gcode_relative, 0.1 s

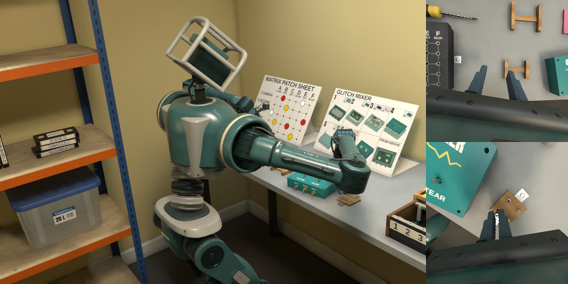R 434 -251 41, 0 2 -100, 84 -55 -1, 8. L 425 162 114, 45 -9 -89, -18 -98 0, 40. Base. Camera -654 -1226 828, 47 80 -37, 84 -53 -9

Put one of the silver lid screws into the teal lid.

T1 G91 G1 X1.8 Y11.6 Z12.8 A0.0 B-0.5 C10.8 S0.0
